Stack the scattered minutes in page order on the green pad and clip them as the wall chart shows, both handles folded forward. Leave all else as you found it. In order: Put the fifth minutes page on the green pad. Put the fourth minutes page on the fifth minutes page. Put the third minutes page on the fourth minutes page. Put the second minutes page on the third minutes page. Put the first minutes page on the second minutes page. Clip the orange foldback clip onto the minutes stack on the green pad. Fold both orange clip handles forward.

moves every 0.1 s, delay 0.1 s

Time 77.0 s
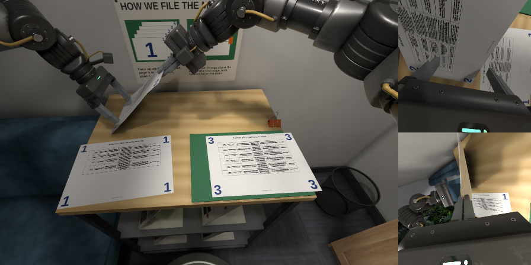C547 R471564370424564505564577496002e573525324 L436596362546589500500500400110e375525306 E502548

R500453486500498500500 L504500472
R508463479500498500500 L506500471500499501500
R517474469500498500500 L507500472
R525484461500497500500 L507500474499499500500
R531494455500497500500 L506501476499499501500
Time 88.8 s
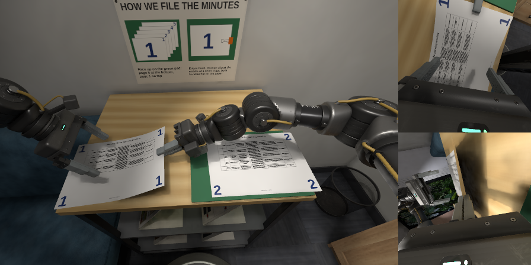C547 R470601324412545485544589507002e594571321 L434599319549587508515500401110e350536276 E502548

R492443498503501481500e469415509 L499496499
R493442498502501487500e475425501 L500496499500502502500
R495441498501500492500 L501497500
R496440497 L502497500500502502500
R496439498500501499500
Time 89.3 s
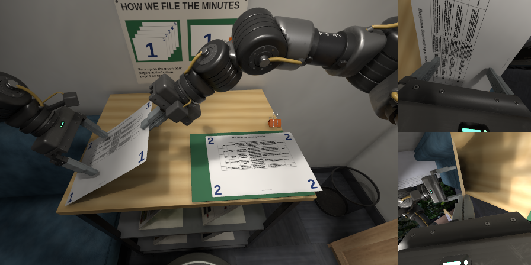C547 R467573323424564488563577510002e583535325 L434597319547588506513500401110e351533278 E502548

R497441498 L502498500500502501500
R500444498500501500500 L503498501499502501500
R509453497500501500500 L505499502
R520462498500502500500 L506499502500501501500
R534476499500503500500 L506500501500501502500
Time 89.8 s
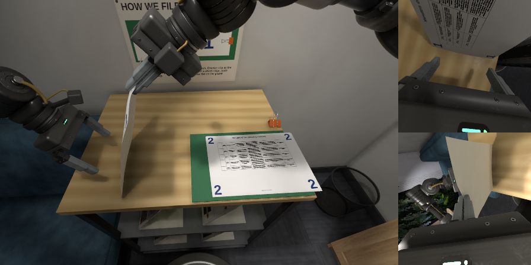C547 R468547322424565490564576508002e581517320 L436596319545589504510499401110e353532280 E502548

R545485499500503500500e542494486 L507500501
R554494498500503500500e551501483 L507501502500501501500
R558498498500502500500e554506481 L507501502500502501500
R560502499500502500500e556511478 L506501502
R560506500500502500500 L506501502500501501500
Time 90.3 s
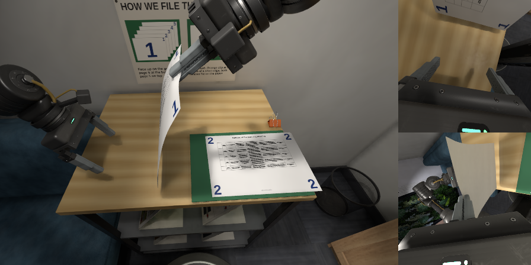C547 R491541321423564494564577506002e602515313 L438596320543590503508500400110e355530284 E502548

R559512501 L506501502500501501500
R558517502499501499500 L510501501500501501500
R557520503 L525503501500501501500
R557522503 L543505501e529487535
R557525503 L555505501
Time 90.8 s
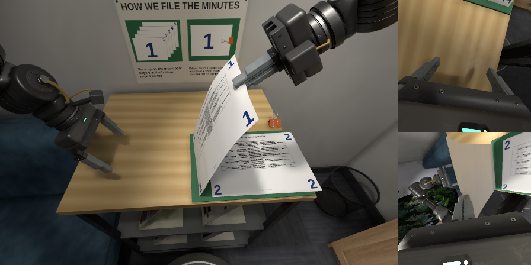C547 R520548322423564496564577504002e627524301 L446597321542591503506500400110e360528290 E502548

R556527503 L558505501
R552530503e531518467 L557505501
R549534503 L555506501
R545538503500500501500 L555505501
R543541502500500502500 L556505501e555495531
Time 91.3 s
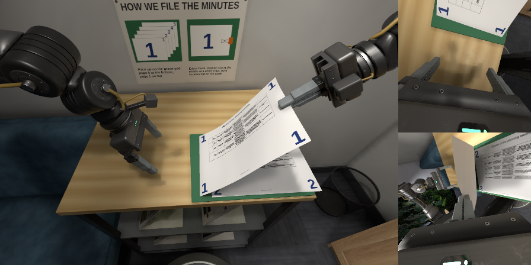C547 R546563324423564496564577504002e643534284 L473600321542591502506500400110e382523311 E502548

R542543503500500503500 L556505501e556495527
R540544502500500504500 L555505501e555498523
R535545502500500507500 L551506501e553501519
R531545502499500510500 L546507501
R527545502499500513500 L540508501
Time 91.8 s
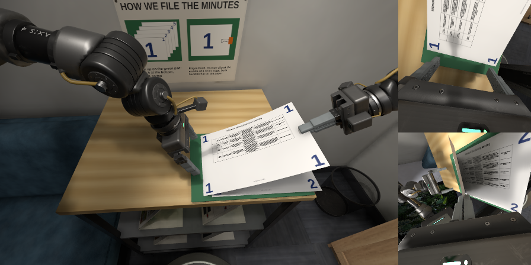C547 R565584325418557495557582504002e652546271 L500603322542591502506500400110e409522324 E502548

R523545501499500515500 L535509502
R517541501499501517500 L521506502
R512537501499501518500
R508532500499501518500
R505528500499500517500 L499499500
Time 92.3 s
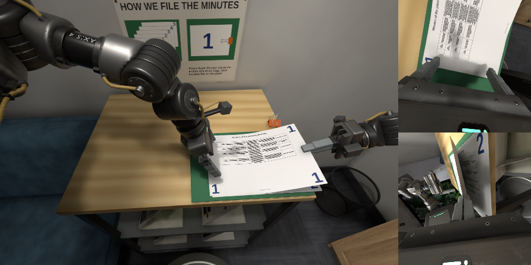C547 R574604325406532494532595502002e654558264 L511606323542591502506500400110e424524328 E502548

R503518500499500512500
R502508500500500506500
hold
L499500499
hold
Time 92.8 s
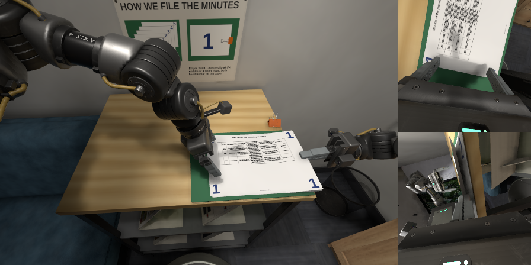C547 R575610325402519494519598501002e654565265 L511606323542591502506500400110e424524328 E502548

hold
hold
R499500500
hold
R500500500 L501503500
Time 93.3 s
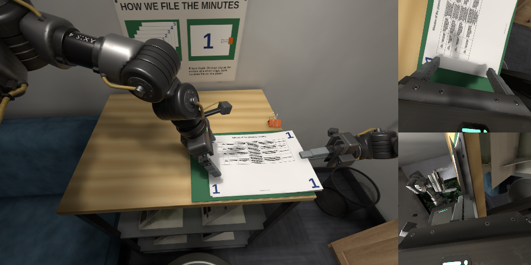C547 R575610325402519494519598501002e654565265 L511606323542591502506500400110e424524328 E502548

R501500501500499500500 L505509501
R502500501500498501500 L509514501
R502500502500498501500 L510516501
R502500502500498500500 L508515500
L505511500
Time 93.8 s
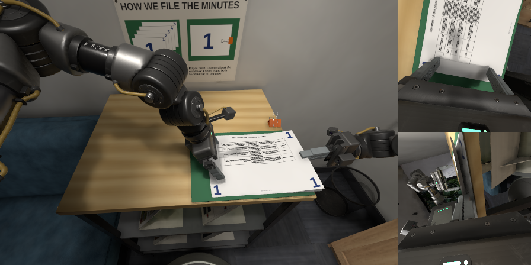C547 R576610326402519492519598502002e653565266 L514611323542591502506500400110e427528329 E502548

R500499499500499500517 L502507499
R500497499500500500500
R500496500
R500495500
R500496500
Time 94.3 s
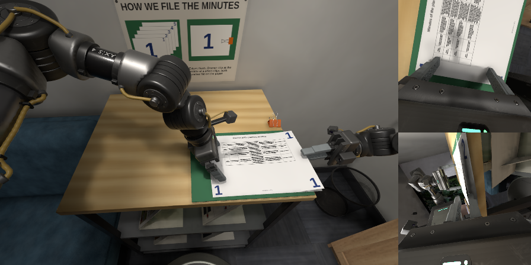C547 R576609326402519491519598502019e653564267 L515613323542591503506500400110e428530330 E502548

hold
hold
hold
hold
R518500501
R532498504500500498540 L499501499500500500490
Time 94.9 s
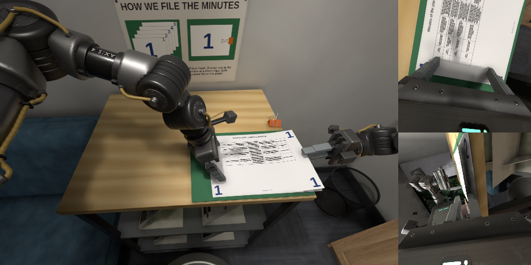C547 R576608326402519491519598502019e653564267 L515613323542591503506500400110e428530330 E502548

R526490514501500489540 L497494499500500500490
R507480524502500478540 L495485499500500500490e494486496
R494473530502500471540 L493478500500500500490e493480494
R492472530502500468528e486453531 L491477500500500500464
R493475530502500468500e480453535 L492478499
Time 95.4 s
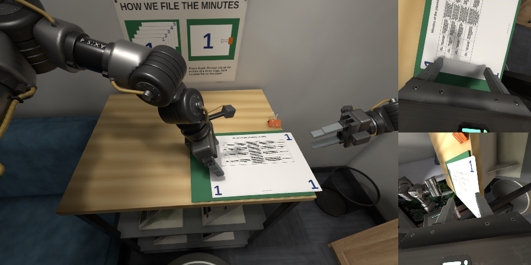C547 R584601335412546493546589503056e652553272 L513607323542591503506500400089e427526329 E502548

R493478531503500469500 L494479500
R489483531502500469500 L496487500
R486487531502500469500 L498494500
R482493532502500469500
R480497532503500469500e443455542
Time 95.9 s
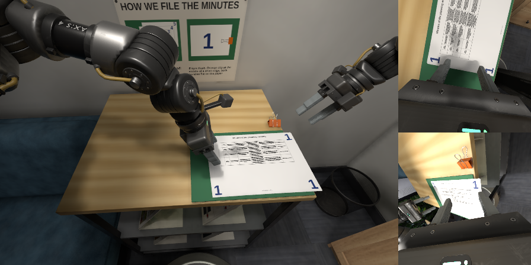C547 R579592350446584495584554506062e638532291 L511601323542591503506500400064e423520326 E502548

R479502531503501469500e435456540
R480504529503501470500e429461536
R483513523502500475500e438479531
R488521517501500482500e454495524
R494532509501500488500
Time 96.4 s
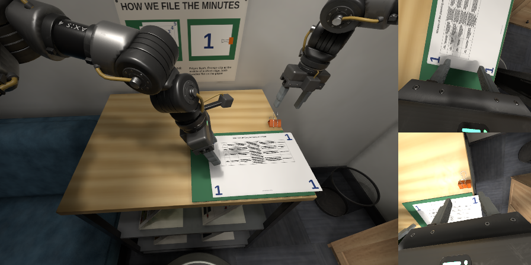C547 R571594364491600499599509507062e609514309 L511601323542591503506500400064e424520326 E502548

R499535503501500493500
R501525500500500496500
R500511499
hold
hold
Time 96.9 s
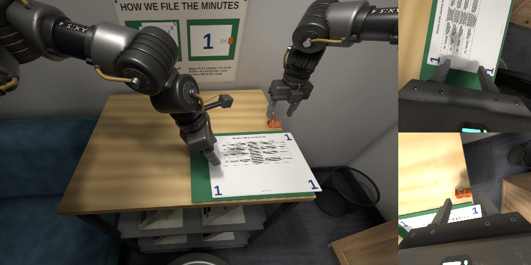C547 R569606365500600499600500507062e600518315 L511601322542591503506500400064e423520326 E502548

L500500500
R500506500500502501500
R498518500500506500500
R497526499500507500500
R497525500500505500500
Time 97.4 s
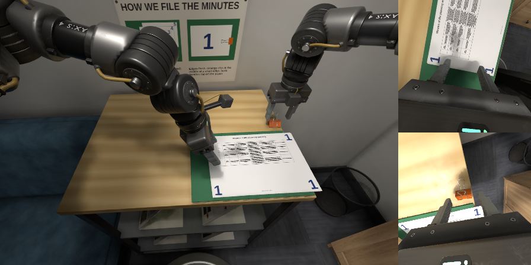C547 R569610365500600499600500502062e601520316 L511601323542591503506500400064e423521327 E502548

R499518500501502500472
R500509500
R500503499
hold
hold
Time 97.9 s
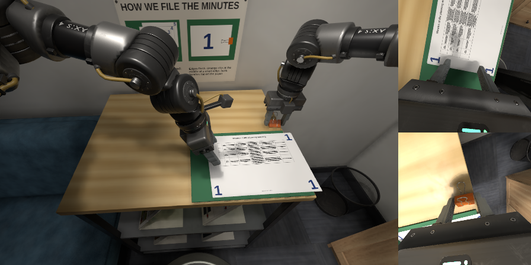C547 R568616365500600500600500499042e601525317 L511601323542591503506500400064e423521327 E502548

hold
hold
R500500500500500500492
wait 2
R500494500500512500500
R501488501500523500500
R501487501500530500500
R501492501499530500500
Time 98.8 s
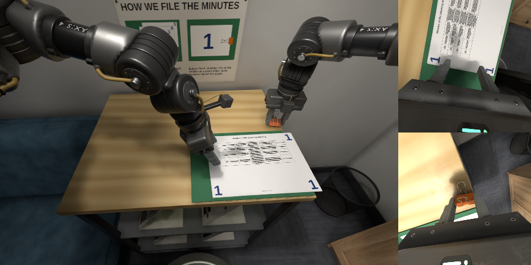C547 R569614365500600500599500485041e602525317 L511601323542591503506500400064e423521326 E502548

R501496501499531500500e499499500
R501498502500530500500e497494499
R501498503500530500500
R502498503500530500500
R503499503500530500500
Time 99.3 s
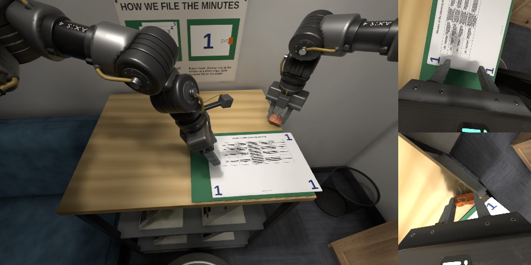C547 R569611366500600500578500438041e601524317 L511601323542591502506500400064e423520326 E502548

R503501503500530500500e499501501
R502502503500530500500e498498500
R501501503500531500500
R501502502500530500500
R501503501500530500500e500502501
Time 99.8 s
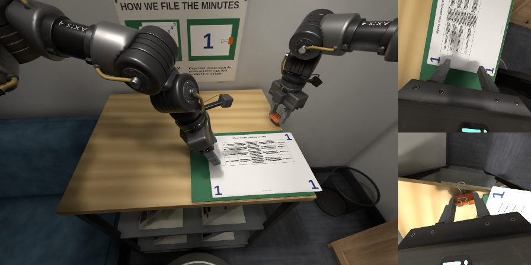C547 R570611368500600500537500407041e601525317 L511601323542591503506500400064e423520326 E502548

R502504501500529500500e498499501
R501504501500527500500e498500501
R500507501500521500500
R500510501500515500522
R501508500
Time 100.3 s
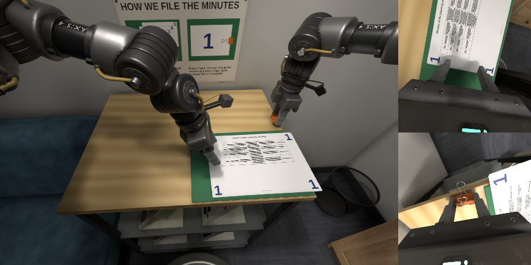C547 R571614368500600500492500400041e601526318 L511601323542591503506500400064e423520326 E502548

hold
hold
hold
hold
R500499500501500503500
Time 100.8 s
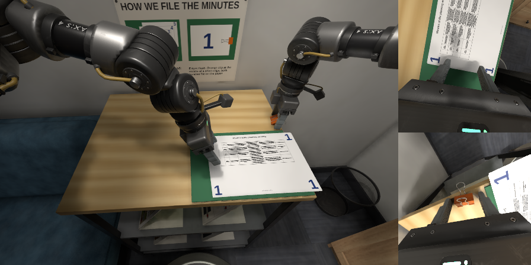C547 R571616368500600500485500401063e601528318 L511601323542591503506500400064e423520326 E502548

R502495500503500518500
R505490499505500535500
R508490498507501546500
R507494499507501550500
R505497499508500550500
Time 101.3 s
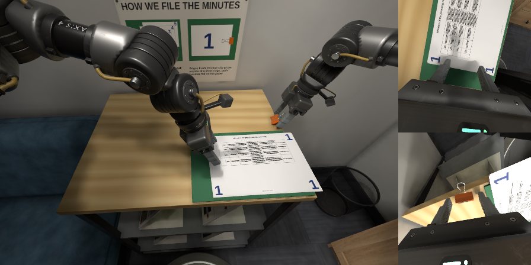C547 R572613368463593505485500401063e622535308 L511601323542591503506500400064e423520326 E502548

R504496500509498547500
R509495499516492535500
R513494498526486522500
R512495498537482513500e511513487
R508499498544480508500
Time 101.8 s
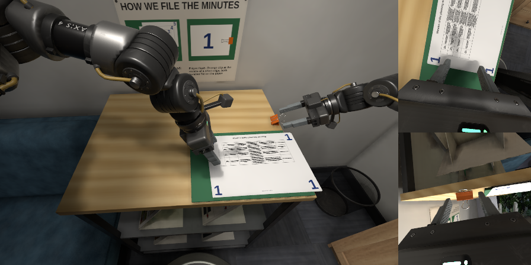C547 R576611368414549513493513401063e639557293 L511601323542591503506500400064e423520326 E502548

R504501499549480505500
R502502500552480503500
R500502500552482501500
R498502500551484500500
R496501500545487500500
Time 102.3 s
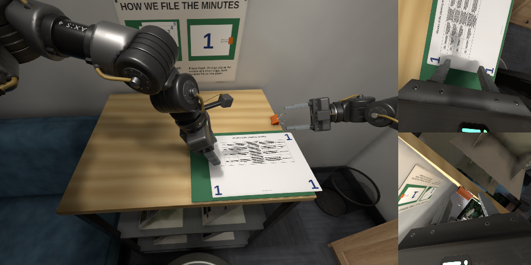C547 R578611367406530514518581444063e640562290 L511601323542591503506500400064e423520326 E502548

R496501500538490499500
R497501500524494499500
hold
hold
hold
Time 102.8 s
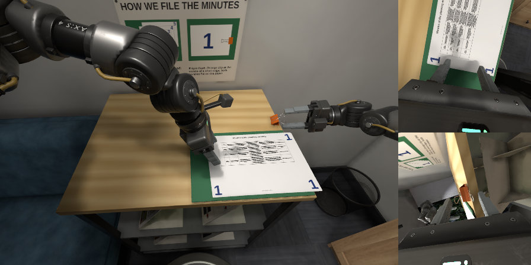C547 R577612367404524514524597497063e640564290 L511601323542591503506500400064e423520326 E502548

R498500501
R496501501500501500460
R496501501500500500460
R498500500500500500460
R500500500500500500470
hold
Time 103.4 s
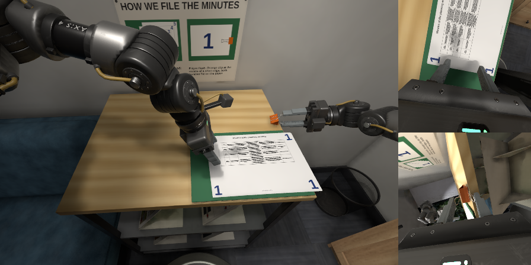C547 R576612368404524514524597497039e639565291 L511601323542591503506500400064e423520326 E502548

hold
hold
R500500500
R500499500500500499493
R500498500500500499504
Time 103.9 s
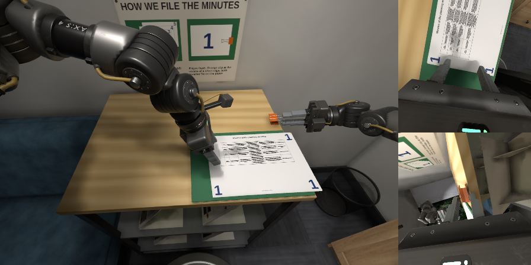C547 R576612368404524514523597497026e640565291 L511601323542591503506500400064e423520326 E502548

R500496500
R500495499
R500495499
hold
R500498500
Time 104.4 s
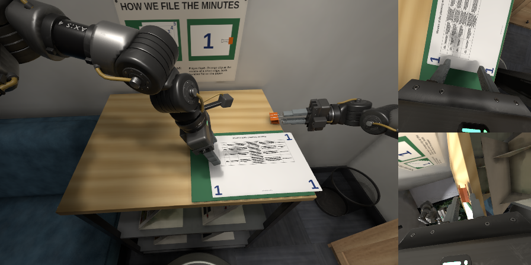C547 R576610368404524515524597497026e640563290 L511601323542591503506500400064e423520326 E502548

hold
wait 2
R519501495500498501500 L523500501500500495500
R538502490500495501500 L547501503500500490500
R550503484500494501500 L563502503501500487500e533523510
R545503480500493501500 L565501504501500486500e533523508
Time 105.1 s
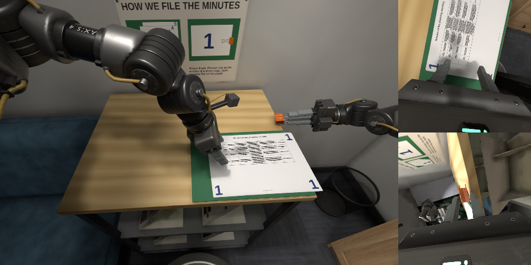C547 R583610366404524512524597497026e642564289 L519601323547588502506499400064e428524328 E502548

R532502470500493501500 L562500503501500486500e533523506
R519501460500493501500 L560500503501500486500e532527505
R510500451500493501500 L562500503501500486500e535528503
R506501447500493501500 L564502503501500486500e536529501
R503501447500493501500 L561508503501499488500e539528498
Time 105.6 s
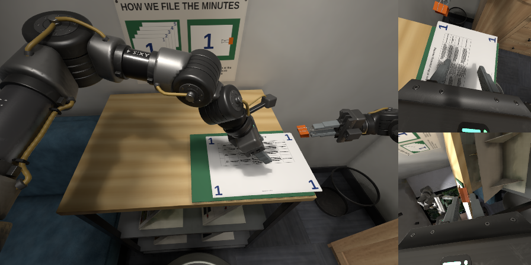C547 R597612350403522502522597500026e647561281 L549602325565576503506499400064e444536331 E502548

R500502452500494501500 L552515503501499492500
R495501461 L538522502501500495500
R492501473 L525524502
R492501485 L513520501
L505513501
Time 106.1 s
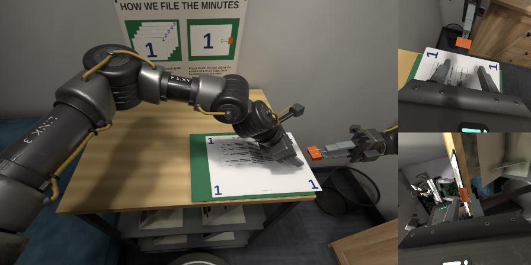C547 R596612329402521495521598501026e653555269 L572609326574567504506500400064e460548329 E502548

L500506500
hold
R500500500
hold
hold
R495499500
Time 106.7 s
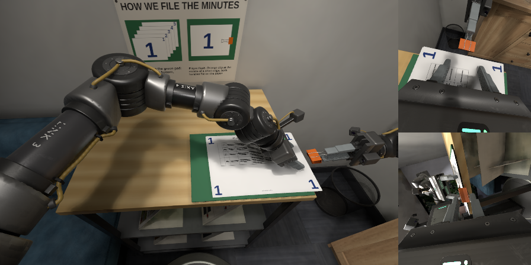C547 R595612328402521494521598501026e653554269 L573612326575567504506500400064e461551329 E502548

R491499500
R488500499
R487500499
R487500499
R487499499
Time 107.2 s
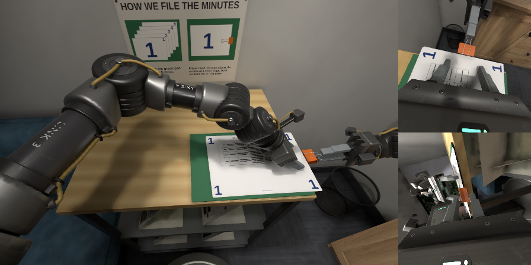C547 R591612328402521494521598501026e653554269 L573612326575566504506500400064e461551329 E502548

R488497499
R489495500e500502497
R493494500e501501496
R497496500500500500519e501501498
Re500501498
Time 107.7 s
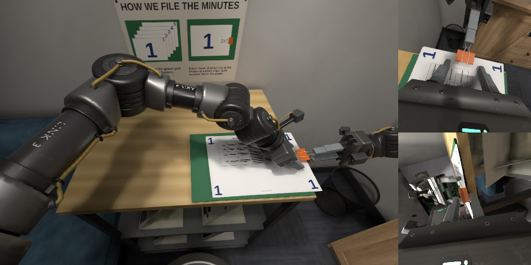C547 R586611327402521495521598501026e653555268 L573612326575566504506500400064e461551329 E502548

hold
hold
hold
hold
hold
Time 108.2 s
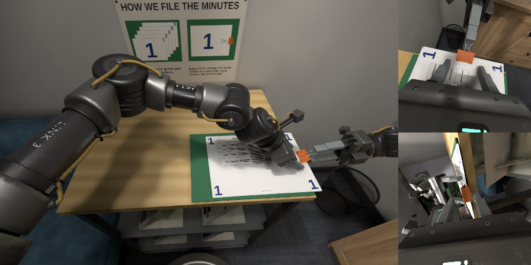C547 R586611327402521494521598501045e653555268 L573613326575566504506500400064e461551329 E502548

L500498500
L503494500
L513494501
L522498501
L525502501
L520503501
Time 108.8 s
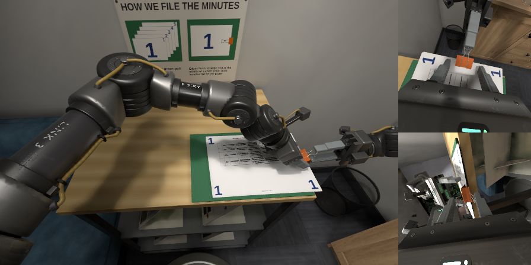C547 R586611327402521494521598501045e654555268 L578611327574567504506500400064e465551328 E502548

L511502501e513498495
Le506497498
hold
L499500499500500500467
hold
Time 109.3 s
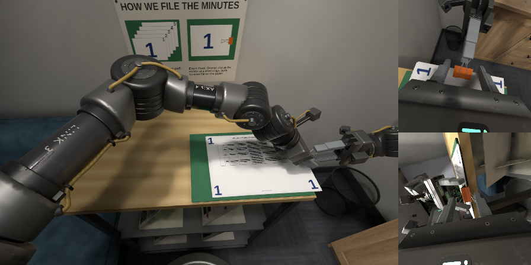C547 R586610327402521494521598501045e653555268 L583612327574567504506500400064e471551326 E502548

L500501500
hold
hold
hold
hold
